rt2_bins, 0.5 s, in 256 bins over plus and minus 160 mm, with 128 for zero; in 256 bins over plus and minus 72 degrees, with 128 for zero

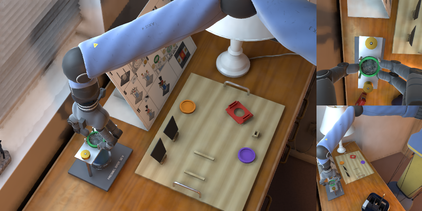R 918 -270 907, -1 0 -100, -100 7 1, 46, tips 0 -35 159, 15 33 161, -15 33 161. Base. Camera 406 408 2222, 24 -53 -81, -92 -39 -1

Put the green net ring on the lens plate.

0 128 129 130 128 128 128 176 128 122 132 128 132 131 128 133 129 128 128 128
